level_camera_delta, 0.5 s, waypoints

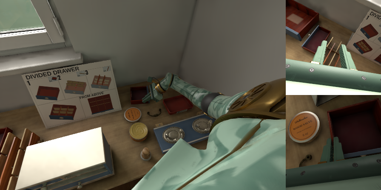R 9 633 524, -68 73 -6, -9 0 100, 4. L -529 326 102, -50 56 66, 80 1 60, 32. Base. Head -42 48. Camera 667, 0 74 67, 100 0 0

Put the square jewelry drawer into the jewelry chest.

R475315481501526501496 L500500500 B500500500 E500500
